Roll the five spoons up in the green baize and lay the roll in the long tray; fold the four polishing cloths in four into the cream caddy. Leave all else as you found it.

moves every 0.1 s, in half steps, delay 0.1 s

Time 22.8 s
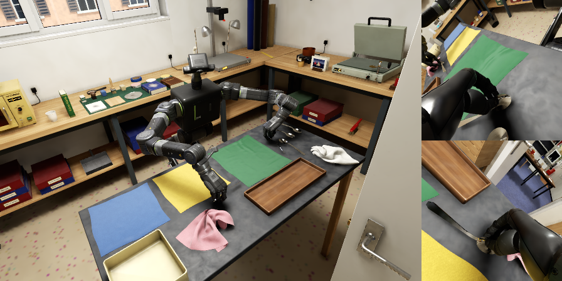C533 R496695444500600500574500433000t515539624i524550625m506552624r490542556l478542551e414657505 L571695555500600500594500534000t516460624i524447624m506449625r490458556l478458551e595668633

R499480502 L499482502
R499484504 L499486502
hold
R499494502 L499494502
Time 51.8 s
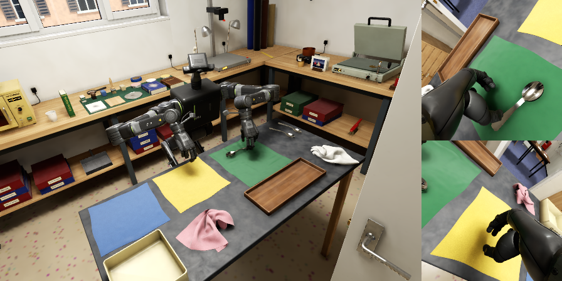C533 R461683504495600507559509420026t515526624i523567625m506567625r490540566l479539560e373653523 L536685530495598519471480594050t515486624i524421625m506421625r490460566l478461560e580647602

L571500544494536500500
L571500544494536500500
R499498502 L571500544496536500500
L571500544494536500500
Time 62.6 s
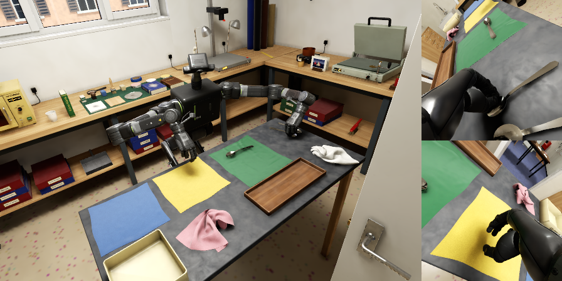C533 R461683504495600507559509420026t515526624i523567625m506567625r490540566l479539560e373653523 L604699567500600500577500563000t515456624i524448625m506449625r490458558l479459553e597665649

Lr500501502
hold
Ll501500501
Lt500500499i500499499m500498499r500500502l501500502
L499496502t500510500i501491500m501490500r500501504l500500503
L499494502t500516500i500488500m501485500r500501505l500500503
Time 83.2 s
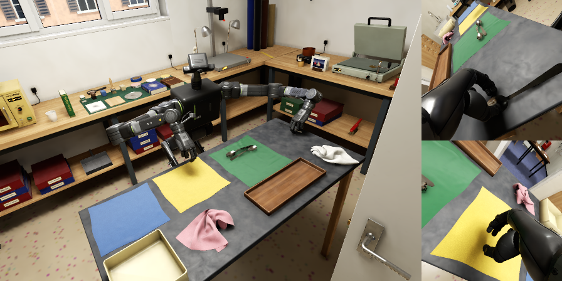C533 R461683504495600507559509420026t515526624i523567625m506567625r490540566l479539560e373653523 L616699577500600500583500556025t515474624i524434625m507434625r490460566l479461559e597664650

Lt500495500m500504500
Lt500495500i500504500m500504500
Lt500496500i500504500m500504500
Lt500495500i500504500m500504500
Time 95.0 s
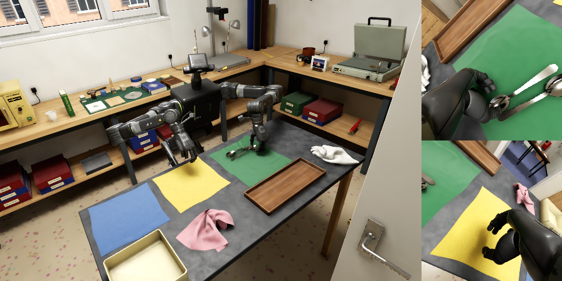C533 R461683504495600507559509420036t515521624i523572625m506572625r490540566l479539560e373653522 L547695536478594526452466581036t514479624i523428625m506428625r490460566l479461560e587652611

R507496509 L500476504495500496500
R513496516 L500472511494496493500e503478510
R519496522498500499500 L499468521493494489500
R531498531496500499500 L495466537490492486500
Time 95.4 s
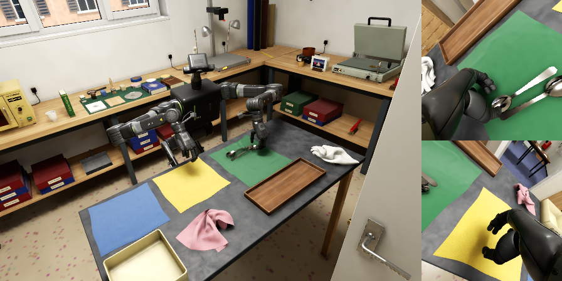C533 R463683506495600507559509420036t515521624i523572625m506572625r490540566l479539560e375653521 L548691537481596522449471581036t514479624i523428625m506428625r490460566l479461560e587648613

R540500541496500499500 L491470552489490485500
R552504554497500497500 L487478563487492484500
R560506563495500496500 L483488573488494487500
R566508568495500496500 L480498580487498489500
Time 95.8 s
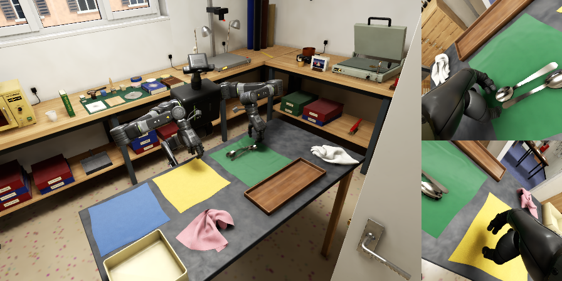C533 R470684513496600505559507419036t515521624i523572625m506572625r490540566l479539560e382652516 L546686545489598514443482580036t514479624i523428625m506428625r490460566l479461560e589645618

R569508571495500496500e599480458 L478504586487500489500
R568510570497500497500 L479508584489500489500
R560512563496500499500 L482508577488500491500e509494538
R547518550496500499500 L485514563491500495500
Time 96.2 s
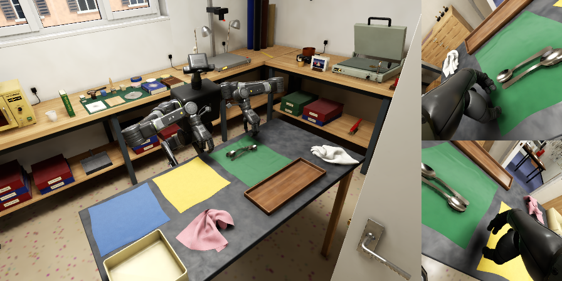C533 R484686526499600502559503419036t515521624i523572625m506572625r490540566l479539560e400649508 L543687560497600505441494580036t514479624i523428625m506428625r490460566l479461560e592645626

R535522537 L487520546493500495500
R518524520499500497500 L490524526
R507524509 L493524512
R499518504 L497518503
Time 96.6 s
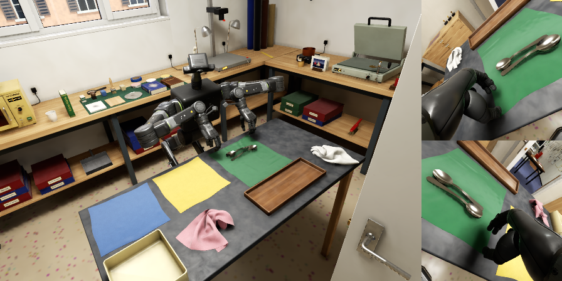C533 R492691533499600500559501419036t515521624i523572625m506572625r490540566l479539560e415650505 L541691570500600500441500581036t514479624i523428625m506428625r490460566l479461560e594646630

R499512502 L497512501
L499504502
R499500502
hold
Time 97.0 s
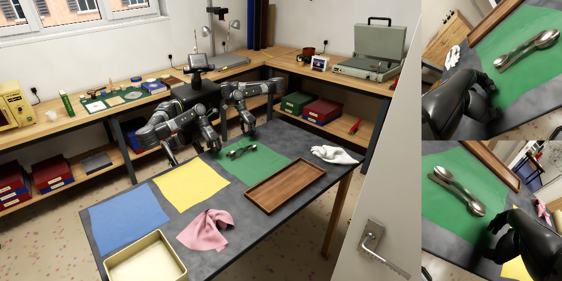C533 R492693533500600500559500419036t515521624i523572625m506572625r490540566l479539560e415651505 L540694570500600500441500581036t514479624i523428625m506428625r490460566l479461560e594647630

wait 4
R498498499 L498498499
hold
hold
hold
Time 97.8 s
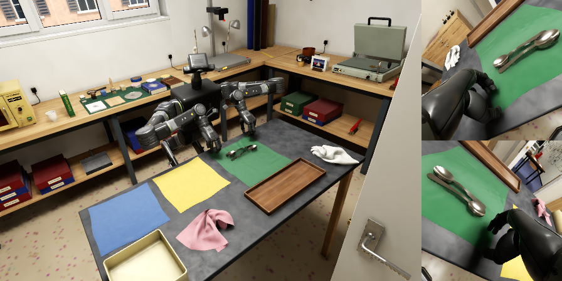C533 R492693533500600500559500419036t515521624i523572625m506572625r490540566l479539560e414651505 L540694569500600500441500581036t514479624i523428625m506428625r490460566l479461560e594647630

R499502502 L499502502
R499506502 L499508502
R500514500 L499514502
R500516500 L499516502
R501518498 L500518500
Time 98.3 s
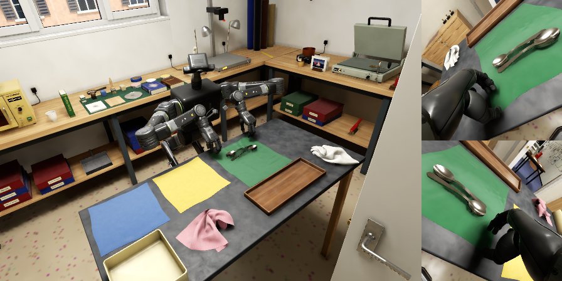C533 R492695533500600500559500419036t515521624i523572625m506572625r490540566l479539560e414652505 L540695569500600500441500581036t514479624i523428625m506428625r490460566l479461560e594648630

R500518500 L500518500
R501516498 L500514500
R500512500 L499510502
L499504502
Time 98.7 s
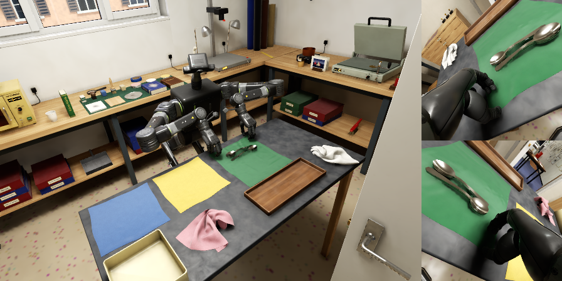C533 R492699533500600500559501419036t515521624i523572625m506572625r490540566l479539560e414655505 L540699569500600500441500581036t514479624i523428625m506428625r490460566l479461560e594651630

hold
hold
R499498502
R499500502 L499500502
R499502502 L499502502
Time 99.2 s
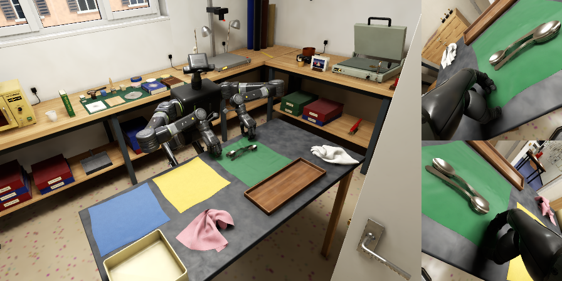C533 R492700532500600500559500419036t515521624i523572625m506572625r490540566l479539560e414655505 L541700569500600500441500581036t514479624i523428625m506428625r490460566l479461560e594651630

R499504502 L499504502
R499504502 L499504502
R499504502 L499506502t501500500
R499506502
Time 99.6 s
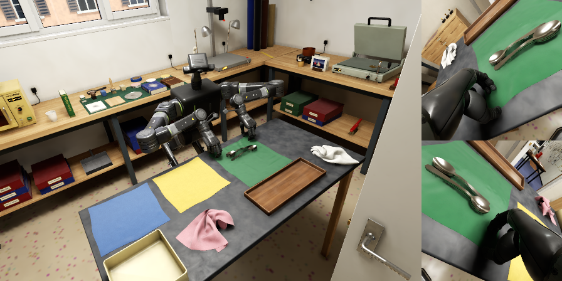C533 R492700532500600500559500419036t515521624i523572625m506572625r490540566l479539560e414656505 L541700569500600500441500581036t514479624i523428625m506428625r490460566l479461560e594652630

Lm500499500
Ri501500501m500501501
Rt501500501 Lm500499501
Li501500501
hold
Rt500505500i500494500m500495500 L499504502t501495500i500504500m500504500
R499504502t500506500 Li500505500m500505500
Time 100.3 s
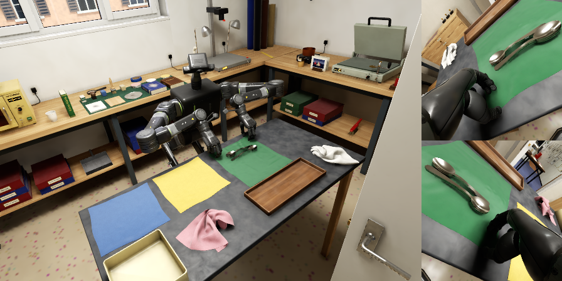C533 R492700532500600500559500419035t515522625i524572626m506572625r490540566l479539560e414656505 L541700569500600499441501580035t515479624i524429626m506428625r490460566l479461560e594652630

Ri500494500m500495500 Li500506500m500505500
R499502502t500506500i500494500m500495500 Lt500496500i500505500m500505500
Rt500506500i500494500m500495500 L499502502t500496500i500505500m500505500
Rt500506500i500493500m500495500 Lt500496500i500505500m500505500
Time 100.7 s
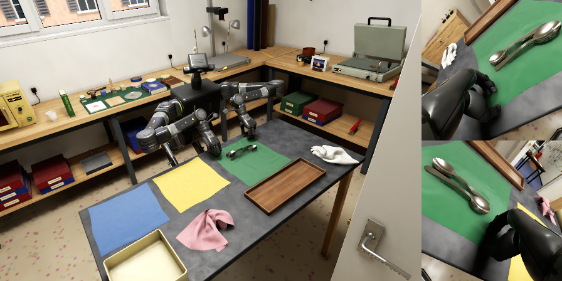C533 R492700532500600500559500419021t515528625i524564626m506564625r490540566l479539560e414656505 L541700569500600500441500581024t515474624i524435625m506435625r490460566l479461560e594652630

Rt500505500i500493500m500495500 Lt500495500i500505500m500505500
R497504503t500506500i500493500m500495500 Lt500495500i500506500m500505500
Rt500506500i500493500m500495500 L497504503t500495500i500506500m500505500
Rt500506500i500493500m500495500 Lt500495500i500506500m500505500
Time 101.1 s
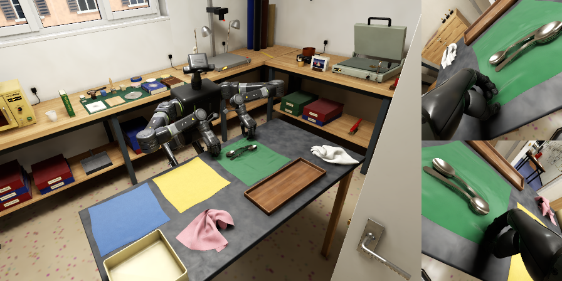C533 R492700532501600500559500419010t515534625i524557626m506559626r490540566l479539560e414656505 L541700569500600499441500580015t515470625i524440626m506441625r490460566l479461560e594652630

Rt500506500i499492499m500494500 Lt500495500i500506500m500505500
R497502501t500506500i499492498m500494500 L499504504t500495500i500506500m500505500
Rt500507500m500494500 Lt500494500i500507500m500505500
R500504500t500508499m500494499 Lt500494500i500507499m500505500
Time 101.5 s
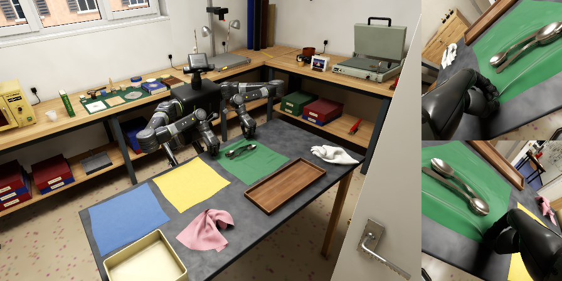C533 R492700532500600500559500419000t515539626i524550626m507553626r490540566l479539560e414656505 L541700569500600499441500580003t515465625i524446626m506446626r490460566l479461560e594652630

R499504502t500506498i499497499m500498499 Lt500494499i499506498m500505499
Rt502518493i497491497m499492496r500501498l500500499 L499504502t499493499m500505499
Rt503533486i495485493m498484491r500500497l500500497 L499502502t500492499i499503499
R497502501t505542480i493481491m497480489l501500497 Lt500490497i499503499m499504498
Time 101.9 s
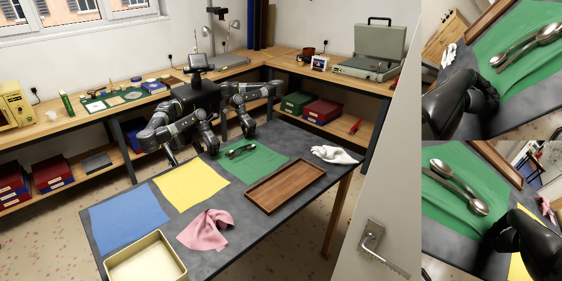C533 R492700532500600500559500419000t515539626i524549625m507552626r490540565l479539559e414656505 L540700569500600500441500581000t515463625i524452625m507450626r490460566l479461560e594652630

R497502501r500500497 L499504502t502476490i497510496m499511494r500500497l500500498
Rr500500497l501501497 Lt504465482i494516493m498517490
Lt504464481i494516492m497518489r500500497l501500497
Rm497480488r500500497 Lr500500497l501499497
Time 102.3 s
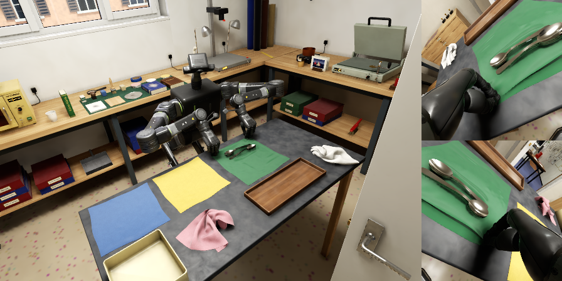C533 R492700532500600500559500419000t515541626i524547625m507551626r491540562l479540555e414656505 L540700569500600500441500580000t516458624i523456624m508451626r490460564l479461558e594652629

Rr499500497l500500498 Lr500500497
Rl500500498 Lr500500497l500500498
Rr500501497l500500498 Lr500500497l500500498
Rr500501498l500501498 Li494515492l500500498
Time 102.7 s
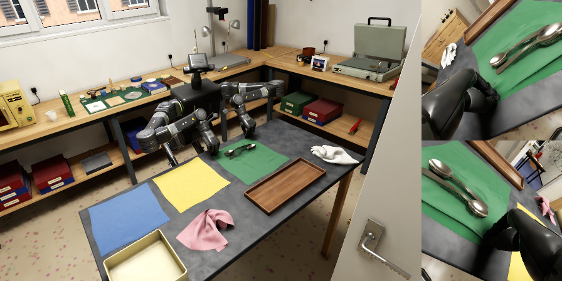C533 R492700532500600500559500419000t515541626i525547625m507551626r490540558l479540552e414656505 L540700569500600500441500581000t515453623i524454624m506453625r490460560l479460554e594652629

L501504503r500499497l500499498
Rr499501499 Ll500499498
Rl500501499
R499504502r500502499 Lr500499499l500499499
Ll500499499
Lr500499499
L499504504r499499499
hold
Lr499498499
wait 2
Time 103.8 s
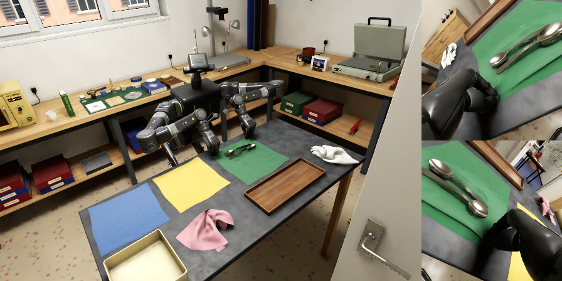C533 R492700532500600500559500419000t515541626i525547625m507551626r490543556l478542551e414656505 L541700569500600500441500581000t515453623i524454624m506454624r489457556l478458551e594652630

R497502501 L499502502
hold
R497498501 L499498504
R497496501 L499494504
R497492501501500503500 L499488502502502501500
R499486502 L500484500
R500480500503500503500 L501480498505500504500
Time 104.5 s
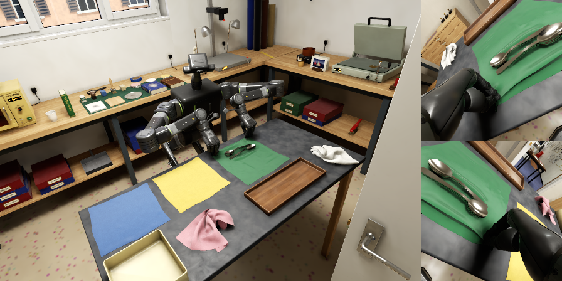C533 R492699532499600501559501419000t516541626i525547625m507551627r490543556l478542551e414655505 L541699569500600501441499581000t515453623i524454624m506454624r489457556l478458551e594651630

R501478498507500505500 L501478498507500505500
R501478498509500505500 L501478496507500505500
R503480499507500505500 L501480496507500505500
R500486500505498504500 L501484498505500504500t500505502i500497501m500496501r500500501
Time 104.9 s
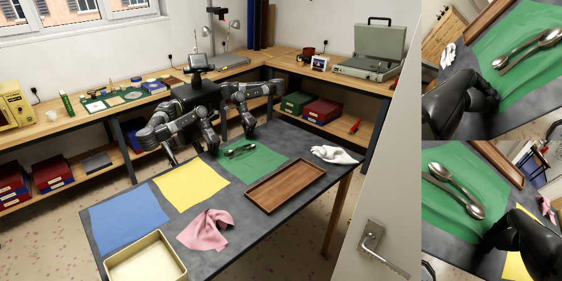C533 R492695532496600505559506419000t516542626i525547625m507551627r490543556l478542551e414653505 L541695569497600505441494581000t515453623i524454624m506454624r489457556l478458551e594649630

R500490500 L502490501503500503500i500496501r500502504l501501504
R499494502502500501500 Lr501502507l501502505
Lt501488495i497506497m500505496r500501503l501501503
Lt502489495m499506497r500499497l500499498
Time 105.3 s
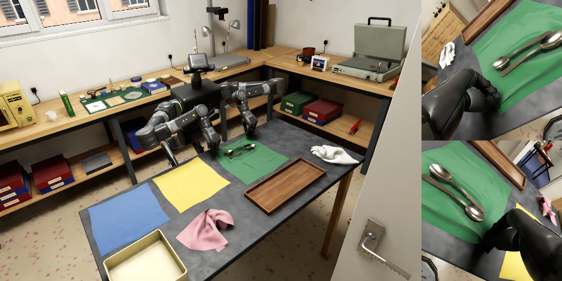C533 R492694532495600507559509420000t516542626i525547625m507551627r490543556l478542551e414652505 L541694568495600507441491581000t515455624i525450625m506450625r490459561l479460555e594648631

Lt501495498i498504499m499503499r500500497l500499498
Lt501502500i500501500m499500500r500499497l500499498
Lt501502500m500499500
Lt501503500i500501500r500500501l501501501
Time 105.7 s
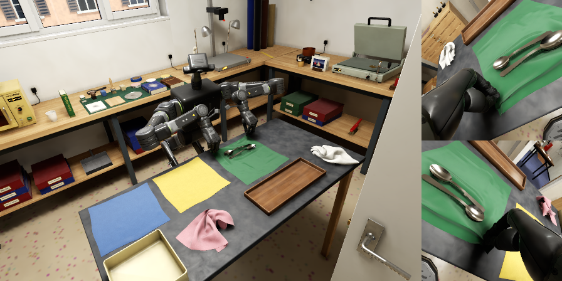C533 R492694532495600507559509420000t516542626i525547625m507551627r490543556l478542551e415652505 L541694568495600507441491581000t515455623i524450625m505451625r490458557l478459553e594648631

Lt501501499r500501503l501501502
Lt501500499
Lt500502500i501497501m499499501
Lt500512503i502488503m500491503r500502505l501500502
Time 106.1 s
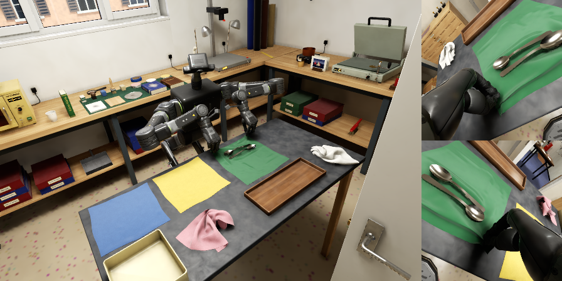C533 R492694532495600507559509420000t516542626i525547625m507551627r490543556l478542551e415652505 L541694568495600507441491581000t515456622i525449626m505451625r490459560l479460554e594648631

Lt499534505i502466503m499472506r500503524l502505513
Lt499544502i499454499m500453503r497477555l500496539
Lt500543498i497461497m499454499r496443556l496465551
Lt501528496i496477496m499471496r496433536l490435535
